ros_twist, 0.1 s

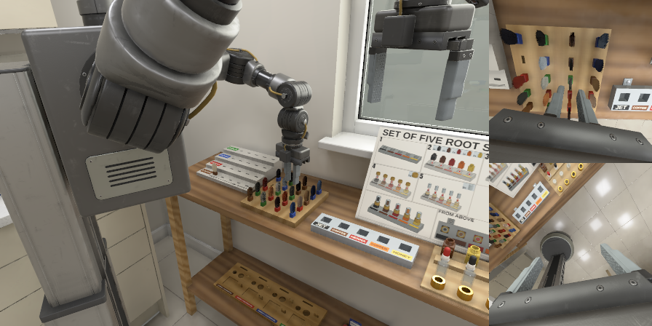R 431 -324 471, 0 0 -100, 0 -100 0, 110. L 531 159 101, -1 0 -100, 28 -96 0, 25. Base. Camera 54 -639 584, 33 85 -41, 92 -38 -6

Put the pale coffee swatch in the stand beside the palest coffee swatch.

right_twist: {linear: {x: 0.000, y: 0.000, z: 0.000}, angular: {x: 0.00, y: 0.00, z: 0.00}}
right_gripper: {position: 0.110}
left_twist: {linear: {x: 0.069, y: -0.105, z: -0.020}, angular: {x: 0.01, y: 0.01, z: 0.44}}
left_gripper: {position: 0.025}
cmd_vel: {linear: {x: 0.000, y: 0.000}, angular: {z: 0.00}}
